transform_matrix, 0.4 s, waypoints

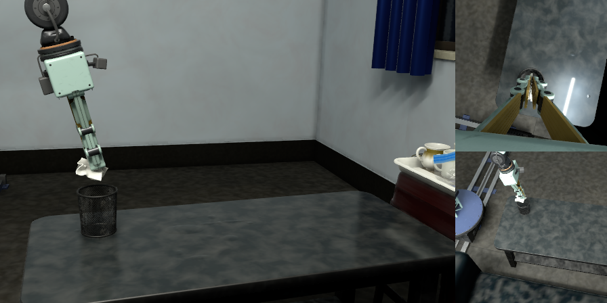R 647 14 175, 24 4 -97, 16 -99 0, 5. Camera 688 -1169 489, 21 95 -25, 98 -21 2
matrix: 0.957 0.160 0.243 0.647 0.154 -0.987 0.041 0.014 0.247 -0.002 -0.969 0.175; gripper: 0.005

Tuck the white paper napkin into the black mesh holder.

matrix: 0.957 0.160 0.241 0.651 0.154 -0.987 0.041 0.014 0.244 -0.002 -0.970 0.104; gripper: 0.006
